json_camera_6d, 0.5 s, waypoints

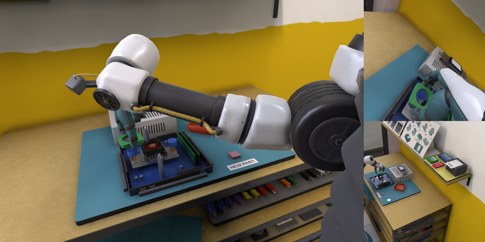R -128 40 552, 7 90 42, -45 -34 82, 49, tips 15 14 124, 23 79 125, 6 78 125, -10 42 57, -22 42 51. Base. Camera 356, -7 -90 -42
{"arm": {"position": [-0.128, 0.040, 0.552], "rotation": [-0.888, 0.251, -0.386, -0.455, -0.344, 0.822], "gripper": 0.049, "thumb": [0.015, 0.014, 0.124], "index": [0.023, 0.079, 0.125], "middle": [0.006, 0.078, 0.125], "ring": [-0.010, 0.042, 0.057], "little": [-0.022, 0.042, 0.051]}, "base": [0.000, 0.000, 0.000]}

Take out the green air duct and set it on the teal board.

{"arm": {"position": [-0.212, 0.090, 0.563], "rotation": [-0.772, 0.319, -0.550, -0.631, -0.285, 0.721], "gripper": 0.034, "thumb": [0.016, 0.028, 0.123], "index": [0.023, 0.072, 0.125], "middle": [0.006, 0.071, 0.123], "ring": [-0.011, 0.043, 0.056], "little": [-0.021, 0.042, 0.051]}, "base": [0.000, 0.000, 0.000]}
